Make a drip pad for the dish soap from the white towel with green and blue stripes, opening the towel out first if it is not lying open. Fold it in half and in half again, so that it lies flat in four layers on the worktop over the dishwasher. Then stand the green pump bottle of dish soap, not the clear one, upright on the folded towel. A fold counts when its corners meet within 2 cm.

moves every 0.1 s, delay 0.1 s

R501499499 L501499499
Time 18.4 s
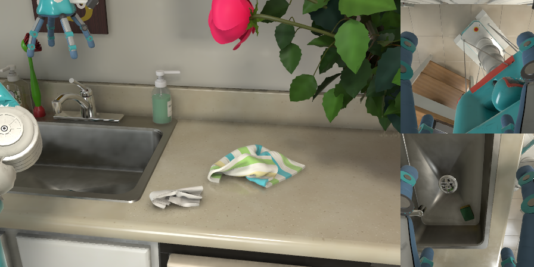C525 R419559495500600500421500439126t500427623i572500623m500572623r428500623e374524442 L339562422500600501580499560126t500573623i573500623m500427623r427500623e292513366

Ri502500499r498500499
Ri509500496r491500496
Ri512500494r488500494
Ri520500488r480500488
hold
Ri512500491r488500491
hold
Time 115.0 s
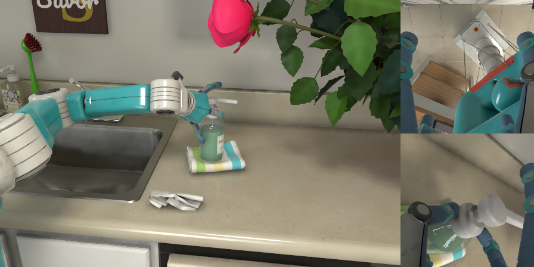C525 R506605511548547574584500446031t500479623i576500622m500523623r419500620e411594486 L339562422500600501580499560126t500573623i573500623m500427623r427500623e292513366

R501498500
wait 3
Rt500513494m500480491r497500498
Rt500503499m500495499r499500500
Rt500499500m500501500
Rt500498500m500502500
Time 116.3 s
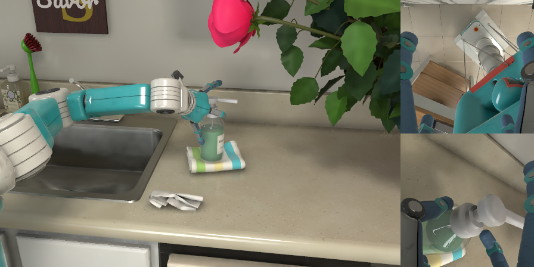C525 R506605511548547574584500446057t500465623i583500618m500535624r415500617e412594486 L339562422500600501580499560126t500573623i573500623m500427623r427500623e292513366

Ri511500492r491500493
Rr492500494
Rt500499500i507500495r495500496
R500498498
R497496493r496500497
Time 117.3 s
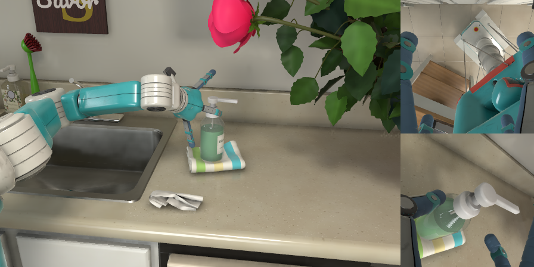C525 R499598501548547574584500446065t500460623i596500609m500539623r404500609e410596485 L339562422500600501580499560126t500573623i573500623m500427623r427500623e292513366

R483477471e499491502
R484478473e499489503
R487482479500500500500e501491502
R490486483
R493486486e519520499
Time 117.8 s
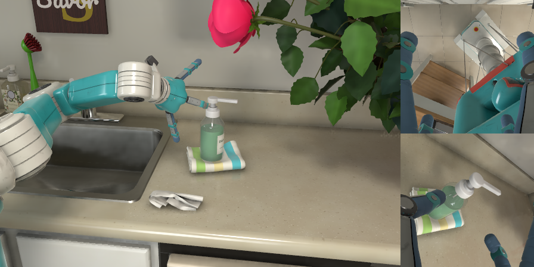C525 R491588489548547574584500446065t500460623i596500609m500539623r404500609e410591486 L339562422500600501580499560126t500573623i573500623m500427623r427500623e292513366

R494487490e531540495
R498494495e523530495
R500498499500499500500
hold
R500499499
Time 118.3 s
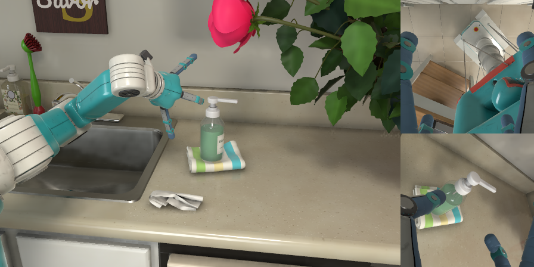C525 R490586487548547574584500446066t500460623i596500609m500539623r404500609e419602485 L339562422501600501580499560126t500573623i573500623m500427623r427500623e292513366

hold
hold
hold
hold
hold
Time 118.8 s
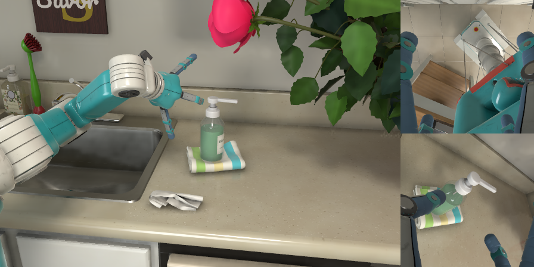C525 R490587487548547574584500446066t500460623i596500609m500539623r404500609e419602485 L339562422500600501580499560126t500573623i573500623m500427623r427500623e292513366

hold
hold
hold
hold
hold
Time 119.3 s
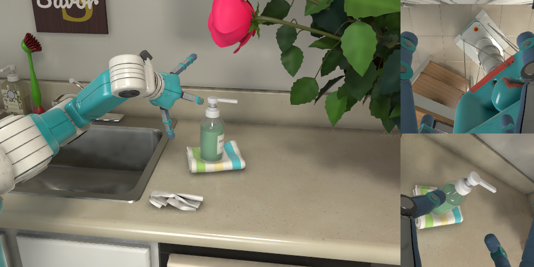C525 R490587487548547574584500446066t500460623i596500609m500539623r404500609e419602485 L339562422500600501580499560126t500573623i573500623m500427623r427500623e292513366

done
